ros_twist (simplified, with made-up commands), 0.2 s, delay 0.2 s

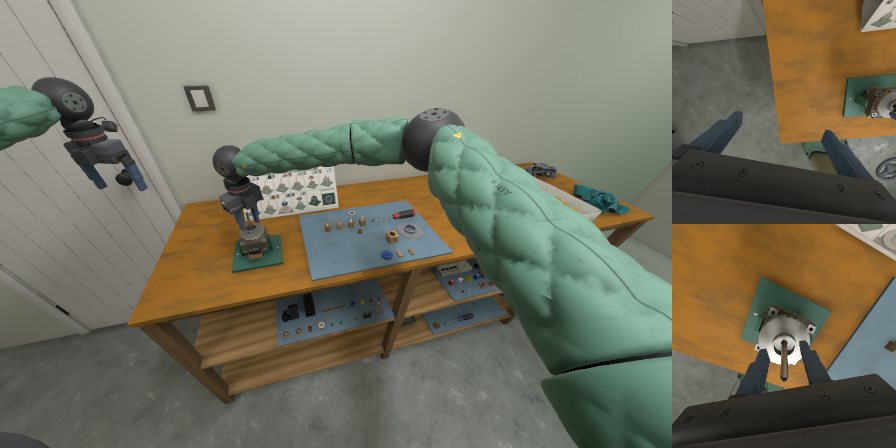R 702 339 998, 0 0 -100, 82 -57 0, 43. L 657 652 1148, 0 0 -100, 0 -100 0, 110. Camera 149 16 1459, 78 5 -63, 7 -100 1

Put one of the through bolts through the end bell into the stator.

right_twist: {linear: {x: 0.085, y: -0.146, z: 0.105}, angular: {x: 0.00, y: -0.01, z: -0.15}}
right_gripper: {position: 0.017}
left_twist: {linear: {x: -0.003, y: 0.000, z: 0.002}, angular: {x: 0.00, y: 0.00, z: 0.00}}
left_gripper: {position: 0.110}
